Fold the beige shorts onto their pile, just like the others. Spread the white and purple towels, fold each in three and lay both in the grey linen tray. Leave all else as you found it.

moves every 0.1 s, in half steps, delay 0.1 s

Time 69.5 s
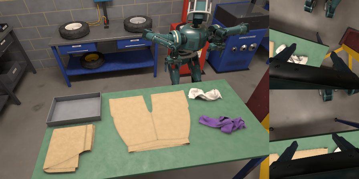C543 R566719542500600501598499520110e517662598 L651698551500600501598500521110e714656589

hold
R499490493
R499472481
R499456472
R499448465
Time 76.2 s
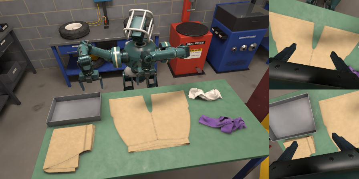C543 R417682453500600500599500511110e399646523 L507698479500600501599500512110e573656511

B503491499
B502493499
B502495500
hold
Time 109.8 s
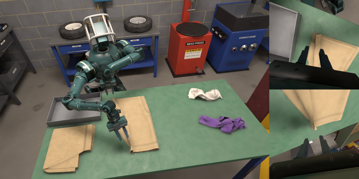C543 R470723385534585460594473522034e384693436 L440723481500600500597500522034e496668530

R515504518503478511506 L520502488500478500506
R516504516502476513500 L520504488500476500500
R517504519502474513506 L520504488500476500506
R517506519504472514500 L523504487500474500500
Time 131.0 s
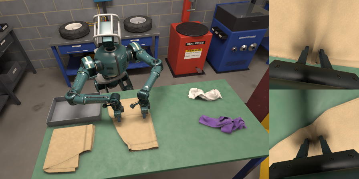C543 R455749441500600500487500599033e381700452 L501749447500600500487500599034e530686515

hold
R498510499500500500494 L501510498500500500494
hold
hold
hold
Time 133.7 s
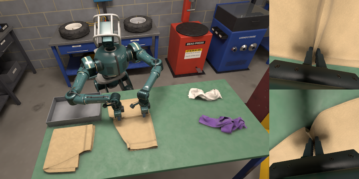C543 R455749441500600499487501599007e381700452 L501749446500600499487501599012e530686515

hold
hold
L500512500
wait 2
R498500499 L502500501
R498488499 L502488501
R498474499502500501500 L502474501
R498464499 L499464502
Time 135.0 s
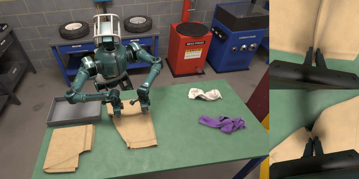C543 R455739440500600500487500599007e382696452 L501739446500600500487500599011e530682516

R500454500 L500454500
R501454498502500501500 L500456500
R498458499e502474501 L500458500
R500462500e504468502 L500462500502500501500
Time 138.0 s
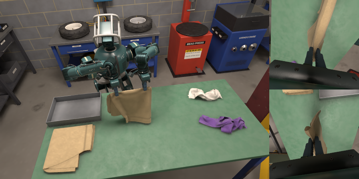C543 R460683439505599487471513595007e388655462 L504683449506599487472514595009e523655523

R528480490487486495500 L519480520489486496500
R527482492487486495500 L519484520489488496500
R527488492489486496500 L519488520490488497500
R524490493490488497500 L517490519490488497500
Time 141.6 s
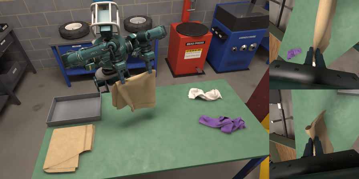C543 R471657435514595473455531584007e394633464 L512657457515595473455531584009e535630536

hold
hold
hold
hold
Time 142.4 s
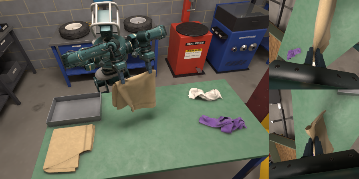C543 R471657435514595473455531584007e394633464 L512657457515595473455531584009e534630536

hold
hold
hold
hold
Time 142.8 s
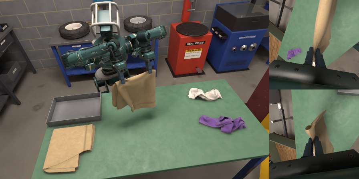C543 R471657435514595473455531584007e394633464 L512657457515595473455531584009e534630536

hold
hold
hold
B499498501
B496494503
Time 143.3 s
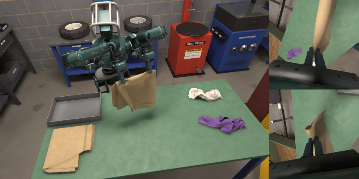C543 R471657435514595473455531584007e394633464 L512657457515595473455531584009e534630536

B491489506
B486483509
L498498504 B482477512
B479473515
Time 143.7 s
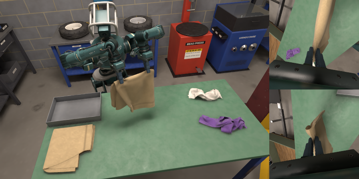C543 R468657437515595473454531583007e390633464 L508657459515595473454531583009e529630538

B476469517
B474467518
B473465519
B473464520
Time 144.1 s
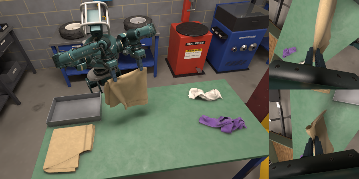C543 R458657441516595474450531581007e379633465 L497657466516595474450531581009e514630546

B473464520
B473466519
B474468518
B477470516
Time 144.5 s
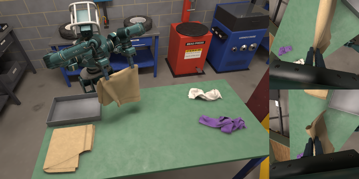C543 R446657446518595475445531578007e366633465 L483657473518595475445531578007e496630554

B481474514
B484479512
B487484509
B491490506
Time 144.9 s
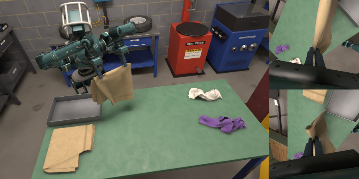C543 R436657449519595476442531575007e356633464 L473657477519595476442531575007e482630559

B496495502
hold
B500500500
B499499501
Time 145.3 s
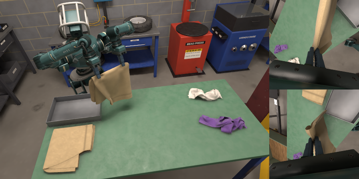C543 R434657450519595476441531574007e353633464 L470657479519595476441531575006e479630560

B498497502
B497496502
B497496502
B497496502
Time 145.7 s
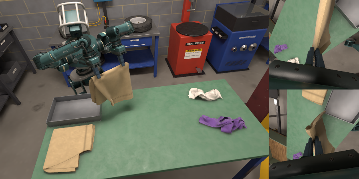C543 R434657450519595476440531574007e353633464 L469657479519595476441531574006e477630560

B496495503
B495494503
B495494503
B495494504
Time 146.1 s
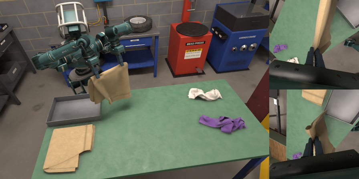C543 R432657450519595476440531574007e351633463 L467657480520595476440531574006e475630561

B495493504
B494492504
B494492504
B493492505
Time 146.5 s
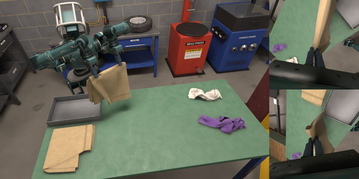C543 R429657451520595476439531573007e348633463 L465657481520595477439531573006e471630562

B493492505
B493492505
B494492504
B494492504
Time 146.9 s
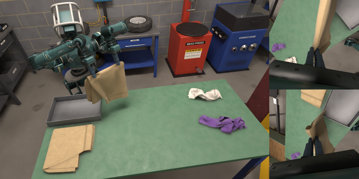C543 R427657452520595477438531572007e345633463 L462657482520595477438531572006e467630564

B494492505
B493491505
B493492504
B494492504
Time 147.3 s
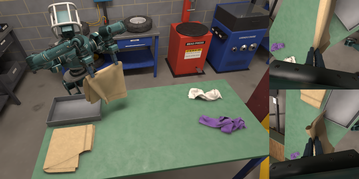C543 R424657453520595477437531571007e342633462 L458657483521595477437531571006e462630565

B494493504
B495493504
B495493504
B495494504
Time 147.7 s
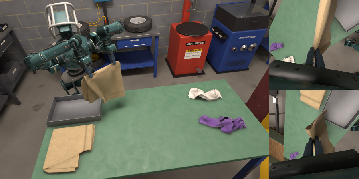C543 R421657453521595477436531570007e339633462 L455657484521595477436531571006e458630566

B495495503
B496495502
B497495502
B497496502
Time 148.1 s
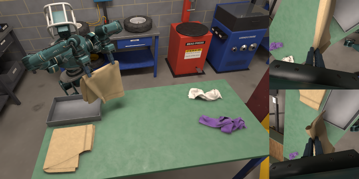C543 R419657454521595477435531570007e337633462 L452657485521595478436531570006e455630567

B497497502
B498498502
B499498501
hold
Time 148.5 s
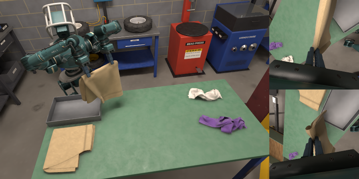C543 R418657454521595477435531569007e336633461 L451657486521595478435531570006e453630568

hold
hold
hold
hold
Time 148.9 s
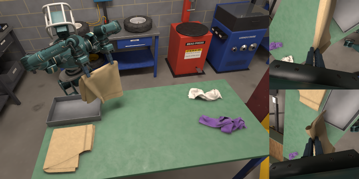C543 R417657454521595478435531569007e336633461 L451657486521595478435531570006e453630567

hold
hold
hold
hold
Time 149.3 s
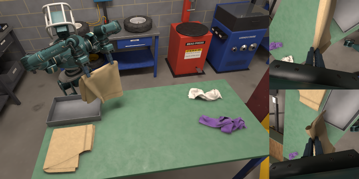C543 R417657454521595478435531569007e336633461 L451657486521595478435531570006e453630567

hold
hold
hold
hold
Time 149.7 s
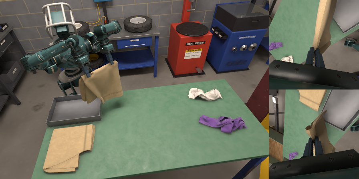C543 R417657454521595478435531569007e336633461 L451657486521595478435531570006e453630567

hold
hold
hold
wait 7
B497498501
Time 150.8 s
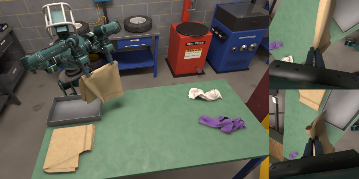C543 R417657454521595478435531569007e336633461 L451657486521595478435531570006e453630567

B489493504
B478486508
B468479512
B461474515
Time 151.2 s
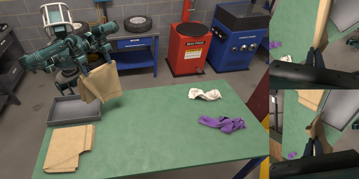C543 R412658457521595478434531568007e332633463 L445658489521595478434531569006e448630570

L497498501 B454470518
B450467520
B448465520
B448465520
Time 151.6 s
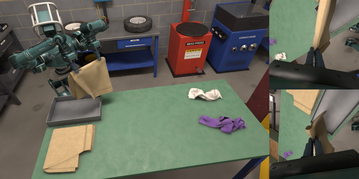C543 R394657466523595479430531564007e315633467 L425657500523595479430531565006e425630581

B449466520
B452469519
B458473516
B466478513
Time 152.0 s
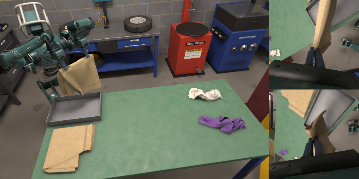C543 R375657475524595480426531560007e295633471 L404657511524595481427531561006e398630591

B475483510
B484489507
hold
B499498501
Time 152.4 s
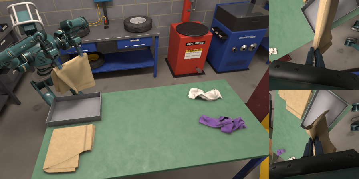C543 R366657478525595481425531558007e284633473 L394657515525595481425531559006e383630596

B500496502
B499493505
B498489507
B497486509
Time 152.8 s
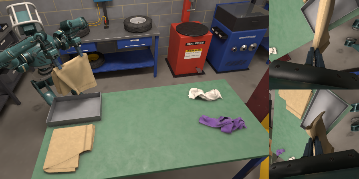C543 R366657478524595481424531558007e284633472 L394658515525595482425531558006e382630596

B496483510
B496481512
B496478514
B496476516
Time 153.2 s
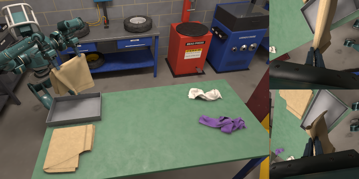C543 R363657475525595482422531555007e282633467 L390657513525595482423531555006e376630594

B495473517
B495471518
B495469520
B495467521
